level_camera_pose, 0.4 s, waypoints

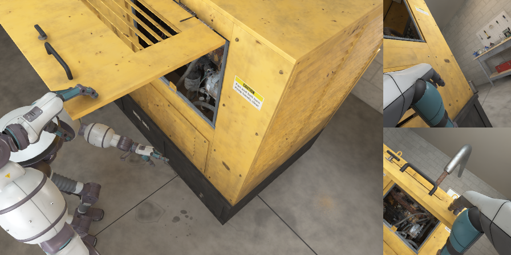R -301 685 512, 44 78 44, 45 -62 65, 119, tips 21 -14 152, 30 132 152, 6 131 154. L -143 1674 890, 70 66 -28, -66 74 11, 84, tips 22 14 152, 21 -126 154, 8 -54 93. Camera 2274, 3 82 57, 100 -4 0
R425671378544578544545438565119t500500500i500500500m500500500 L464919473570566472434574511084t500500500i500500500m500500500

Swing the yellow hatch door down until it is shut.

R425682378544579543545439565119i500495501m500499501 L465929473570566472434574511084i500497499
